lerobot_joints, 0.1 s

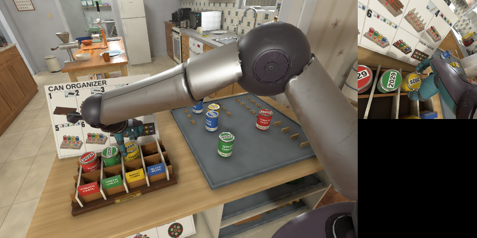R joints -47 47 10 64 -47 68 95, 526 429 115, -1 0 -100, 91 -40 -1, 66, tips 15 6 124, 24 87 125, 6 88 125, -10 41 63, -22 39 57. Torso joints 673. Base. Camera 32 382 528, 79 -22 -57, -30 -95 -5
{"j1.pos": -46.5, "j2.pos": 46.9, "j3.pos": 10.4, "j4.pos": 64.5, "j5.pos": -47.4, "j6.pos": 67.8, "j7.pos": 95.3, "grip.pos": 69, "thumb_x.pos": 14.8, "thumb_y.pos": 6.2, "thumb_z.pos": 124.5, "index_x.pos": 23.6, "index_y.pos": 87.5, "index_z.pos": 125.5, "middle_x.pos": 6.2, "middle_y.pos": 87.8, "middle_z.pos": 125.1, "ring_x.pos": -9.7, "ring_y.pos": 41.2, "ring_z.pos": 62.6, "little_x.pos": -21.8, "little_y.pos": 39.5, "little_z.pos": 57.3, "t1.pos": 673.2, "forward.pos": 0.0, "left.pos": 0.0, "turn_left.pos": 0.0}

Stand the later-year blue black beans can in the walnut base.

{"j1.pos": -41.3, "j2.pos": 42.3, "j3.pos": 10.7, "j4.pos": 67.8, "j5.pos": -46.9, "j6.pos": 64.2, "j7.pos": 89.0, "grip.pos": 71, "thumb_x.pos": 14.9, "thumb_y.pos": 5.0, "thumb_z.pos": 124.4, "index_x.pos": 23.6, "index_y.pos": 88.3, "index_z.pos": 125.5, "middle_x.pos": 5.9, "middle_y.pos": 89.1, "middle_z.pos": 125.1, "ring_x.pos": -9.7, "ring_y.pos": 41.2, "ring_z.pos": 64.2, "little_x.pos": -21.8, "little_y.pos": 39.5, "little_z.pos": 59.3, "t1.pos": 673.2, "forward.pos": -0.1, "left.pos": 0.1, "turn_left.pos": 0.0}
